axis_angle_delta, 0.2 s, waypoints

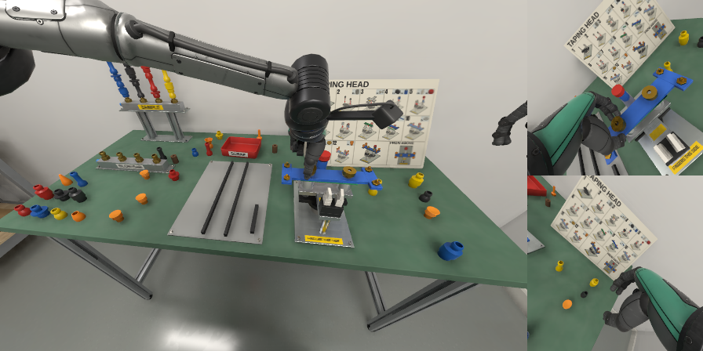R 527 -457 216, -1 -1 -100, 99 17 -2, 40, tips 15 19 124, 23 74 126, 7 75 125, -10 41 66, -21 39 60. L 503 -52 148, -2 0 -100, -98 21 2, 32, tips 15 -24 124, 24 -70 125, 6 -71 125, -10 -41 61, -22 -39 56. Base. Head 7 31. Camera 164 11 410, 75 10 -65, 12 -99 -2

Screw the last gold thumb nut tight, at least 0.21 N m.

right position: 0.0 0.0 -0.1; gripper: 4.0; thumb: 0.0 0.0 0.0; index: 0.0 0.0 0.0; middle: 0.0 0.1 0.0; ring: 0.0 0.0 -0.1; little: 0.0 0.0 0.0
left rotation: 0.03 -0.01 1.00 28.5; gripper: 2.7; thumb: 0.0 -0.3 0.0; index: 0.0 0.4 0.0; middle: 0.0 0.3 0.0; ring: 0.0 0.1 0.5; little: 0.0 0.0 0.3
base: 0.0 0.0 0.0
head: -0.2 0.0
